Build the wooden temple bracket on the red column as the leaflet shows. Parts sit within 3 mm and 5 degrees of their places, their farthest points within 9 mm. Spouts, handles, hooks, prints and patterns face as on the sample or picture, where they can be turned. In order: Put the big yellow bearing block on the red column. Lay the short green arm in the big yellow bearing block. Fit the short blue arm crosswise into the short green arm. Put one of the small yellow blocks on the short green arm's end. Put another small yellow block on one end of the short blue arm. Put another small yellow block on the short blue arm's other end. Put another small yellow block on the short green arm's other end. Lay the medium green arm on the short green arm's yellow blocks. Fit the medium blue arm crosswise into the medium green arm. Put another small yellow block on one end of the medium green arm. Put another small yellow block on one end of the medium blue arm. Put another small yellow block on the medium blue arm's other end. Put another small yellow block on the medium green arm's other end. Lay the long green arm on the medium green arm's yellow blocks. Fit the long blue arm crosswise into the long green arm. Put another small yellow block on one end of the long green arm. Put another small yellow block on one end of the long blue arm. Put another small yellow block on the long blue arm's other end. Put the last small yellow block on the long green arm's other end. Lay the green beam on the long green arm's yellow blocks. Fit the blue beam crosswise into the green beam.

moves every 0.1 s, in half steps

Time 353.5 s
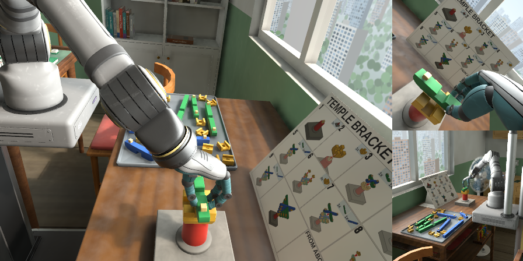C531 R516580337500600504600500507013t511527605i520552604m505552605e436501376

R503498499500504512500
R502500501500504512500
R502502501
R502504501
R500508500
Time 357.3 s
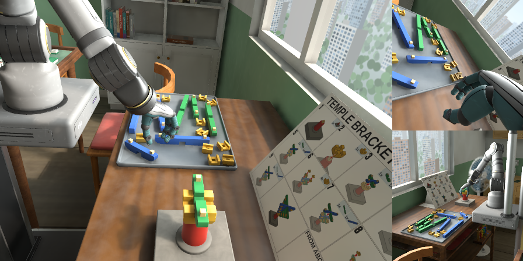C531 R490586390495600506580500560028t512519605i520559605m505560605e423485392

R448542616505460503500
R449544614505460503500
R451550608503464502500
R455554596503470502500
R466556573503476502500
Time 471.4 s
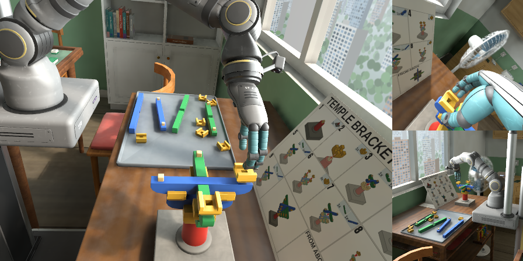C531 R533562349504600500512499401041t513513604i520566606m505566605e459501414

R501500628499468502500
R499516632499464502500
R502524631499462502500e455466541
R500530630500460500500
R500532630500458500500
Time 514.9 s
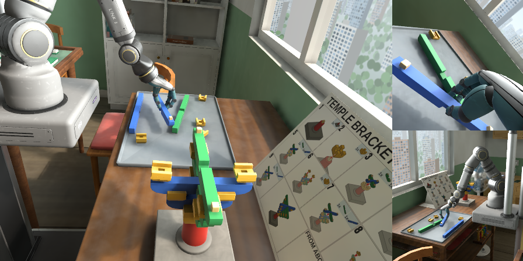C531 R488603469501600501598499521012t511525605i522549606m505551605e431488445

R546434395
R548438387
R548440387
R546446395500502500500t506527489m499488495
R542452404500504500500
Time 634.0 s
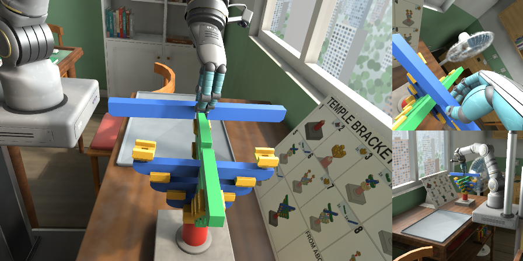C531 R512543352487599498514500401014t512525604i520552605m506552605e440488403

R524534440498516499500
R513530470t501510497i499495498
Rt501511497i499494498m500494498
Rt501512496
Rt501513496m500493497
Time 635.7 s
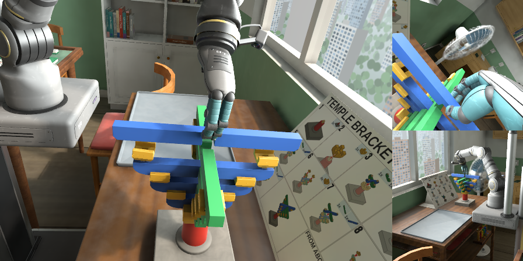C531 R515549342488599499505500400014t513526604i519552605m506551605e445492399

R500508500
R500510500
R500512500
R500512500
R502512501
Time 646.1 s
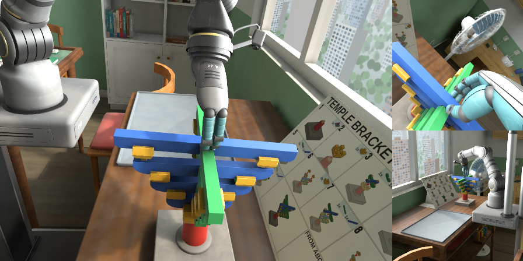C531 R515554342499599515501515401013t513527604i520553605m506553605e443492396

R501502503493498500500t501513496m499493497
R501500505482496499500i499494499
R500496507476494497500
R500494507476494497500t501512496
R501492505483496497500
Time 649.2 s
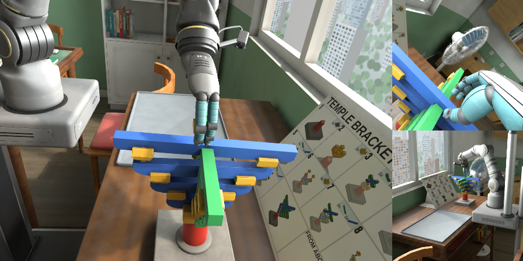C531 R511551342501600496505496400027t513520605i520559605m505560605e438487403

R415496487534506506500
R395498494529504506500
R386500496521502503500
R397500498512502503500
R416502497
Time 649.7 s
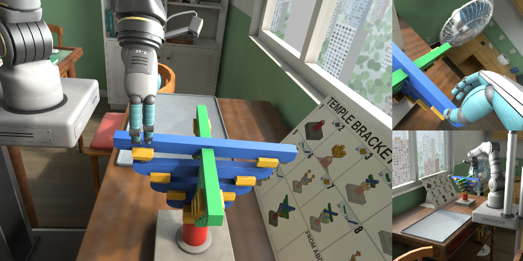C531 R491551341499599513503513401028t513519605i520559605m505560605e426482405

R444504500
R468504500
R487502499
hold
R500500500
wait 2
R502508501502500501500
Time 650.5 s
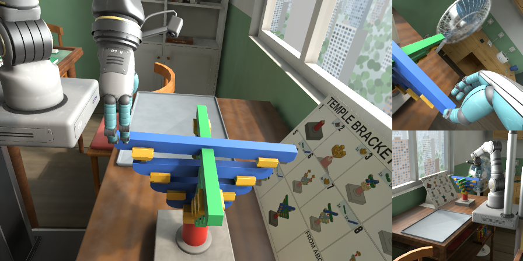C531 R483551341498599514502514401028t513519605i520559605m505560605e422480407

R501518503
R501524503503498499500
R500524504t500505500i500498500m500498500
R501518503t500507500i500496500m500496500
R501512503m500496500
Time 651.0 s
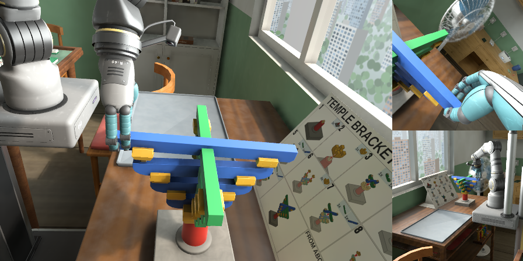C531 R483555342498599515503515401025t513521605i520558605m505559605e422480407

R502506501t500504500i500496500m500496500
Ri500496500m500496500
Rt500505498i500499499m500499499
Rt501512496i500496499m500497498
Rt501516494i499495498m500495497
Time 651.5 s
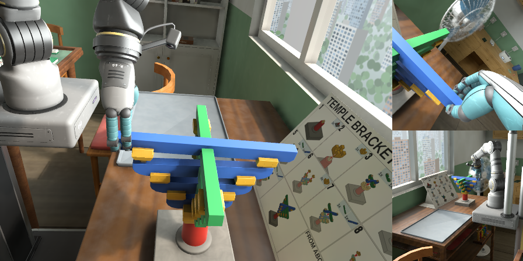C531 R483556342498599515503515401014t513528604i520554605m505554604e423480407

Rt502516495i499493498m500493498
Rt502517494i499491497m500492497
R501500498495500501500t502518493m499491497
R501500498488498500500t502517494
R501500498484498500500t502516494m499492497
R502500501480496498500
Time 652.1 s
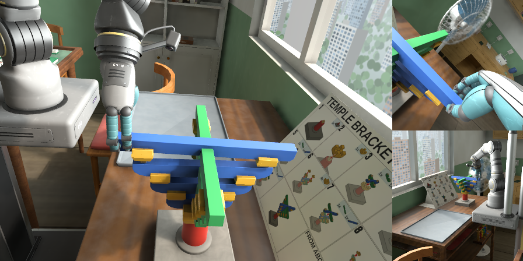C531 R483556342498600510504510401013t513528604i520554605m505554605e422480408

R503500499479496500500t502515495i499492498m500493497
R503500499480496498500t502514495
R503504499486498496500
R500506500t501513496i499493498m500493498
R500506500498500496500
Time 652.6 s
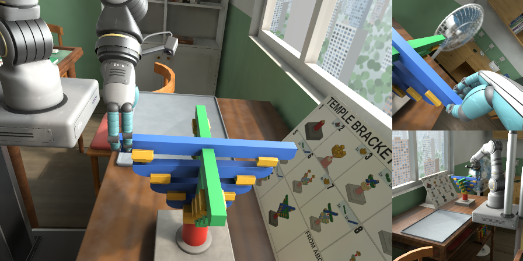C531 R484557341500600498506498400013t513528604i520554605m505554605e420479410

Rt501512496m500494498
hold
Rt501511496i499494498
hold
Rt501511497m500495498
Rt501507498i499496499m500497499
Rt500501500i500499500m500499500
Rt500499500i500501500m500501500
Rt500499500i500502500m500502500
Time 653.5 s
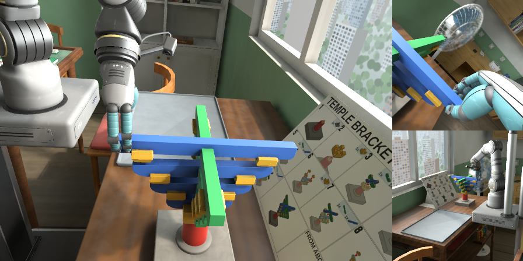C531 R483557341501600498506497400016t513526604i520555605m505555605e420479410

Rt500498500i500502500m500502500
Rt500498500i500503500m500503500
Rt500497500
Rt500496500i500501500
R503492499t500496500
R509474501500496500500
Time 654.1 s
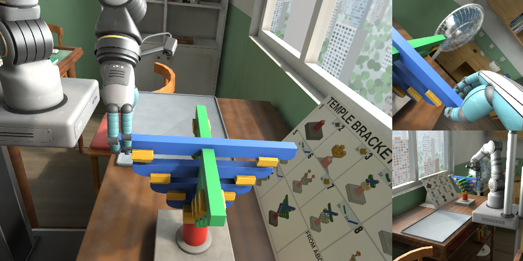C531 R484557341501600498506497400024t512522604i520558605m505558605e420479410

R521458500500486500500t500499500m500499500
R536452502500466500500
R548456501502448501500
R553462501501436503500
R553464501501432503500
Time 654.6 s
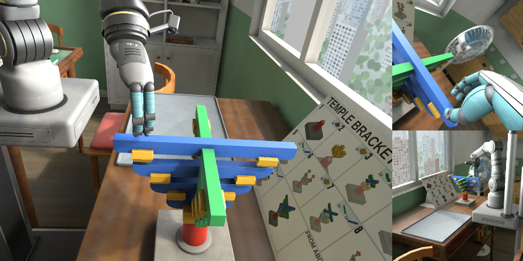C531 R490549342501600498527498404025t512521604i520558605m505557605e419479410

R553466501500430500500
R550468502500428500500
R550472502500428500500
R550476502499428502500
R553480501499428502500
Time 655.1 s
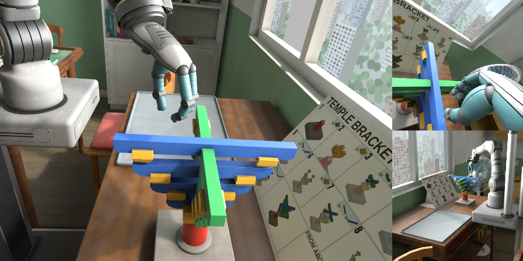C531 R501542342500600499575499433024t512521604i520558605m505557605e421480407

R553490501499428502500
R553504501500428500500e526520444
R547522502500428500500
R537538501500430500500
R525548501498438499500
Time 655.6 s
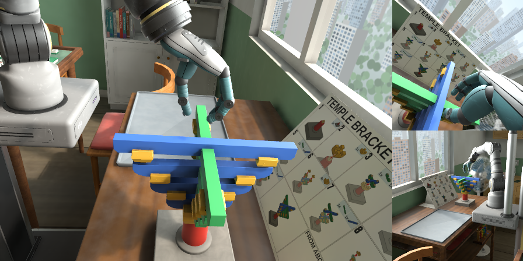C531 R511543343499600499597500475024t512521604i520558605m505557605e427484396

R515548502498448499500
R507540500498464499500
R502524501500480500500
R500510500500492500500
R502502501
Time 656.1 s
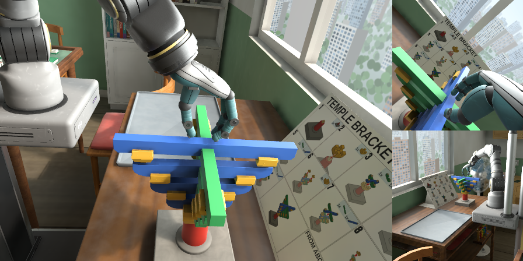C531 R513551343500600498600500506024t512521604i520558605m505557605e429488389

hold
hold
R503502499504500500500
R502506497506500501500
R502510497506500501500
R504512498
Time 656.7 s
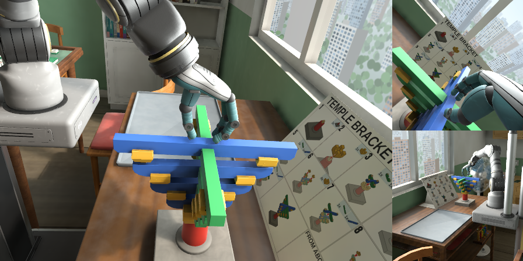C531 R514552342500600501600500506024t512521604i520558605m505557605e430489387

R504512500
R504514500
Rt501501500
R503512499
Rm500501501
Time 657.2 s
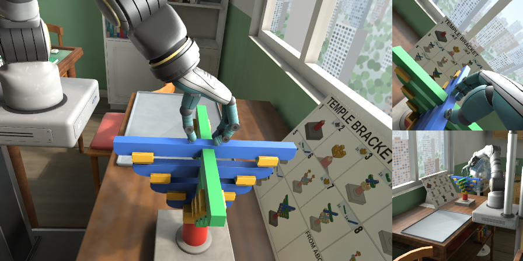C531 R514553342500600501600500506025t512520604i520557605m505557605e431490387

hold
Ri500501501
Rm500502501
R502514501497498501500t502502501
R502518501496496500500
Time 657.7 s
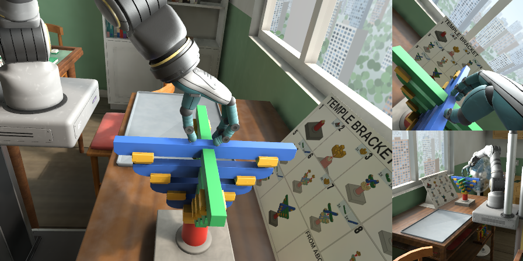C531 R514553342500600501600500507024t512520604i520557605m505557605e430490387

R502524501t502502500i501501500
R503526499
hold
R503520499i500501500
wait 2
R503508499
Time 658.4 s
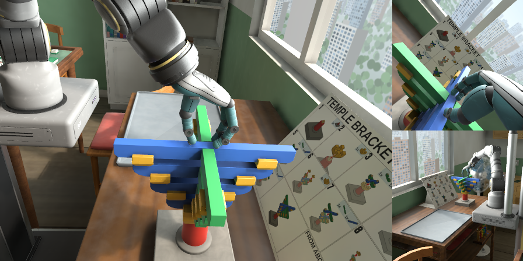C531 R514554342500600499600500508024t513521604i520558605m506558605e430490387

R502496501
R499476502
R490456508t501498500i500503500m499504500
R463446527t499491500i500508500m500508500
R434450549t499485500i500513500m500512500
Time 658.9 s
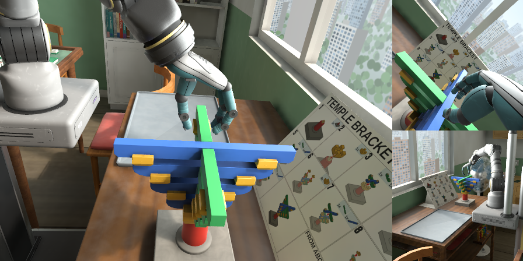C531 R511547345500600499600500508034t513517605i520563605m505564606e428487390

R410462566t499484500i500514500m500514500
R405474572
R415486561
R435492548
R461498526
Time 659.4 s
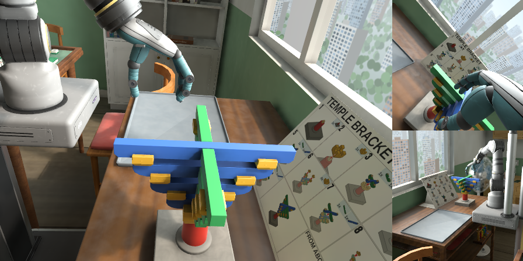C531 R493543357501600499600499508059t513504605i520575605m505576606e416479408

R484500511
hold
hold
hold
hold
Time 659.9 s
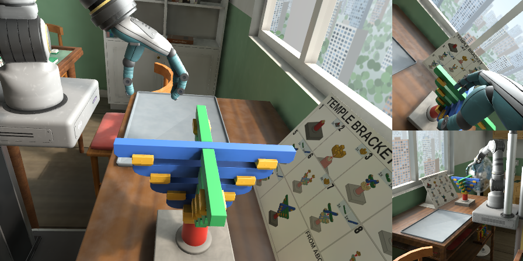C531 R492543358500600499600500508060t513503605i520575605m505576606e415479410

hold
hold
hold
hold
hold
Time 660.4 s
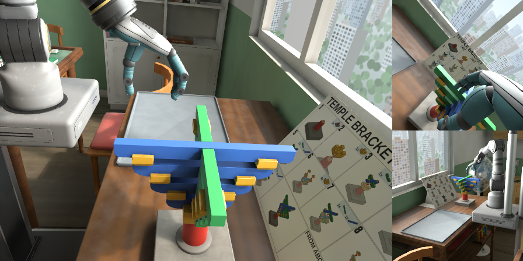C531 R492543358500600499600500508060t513503605i520575605m505576606e415479410

done
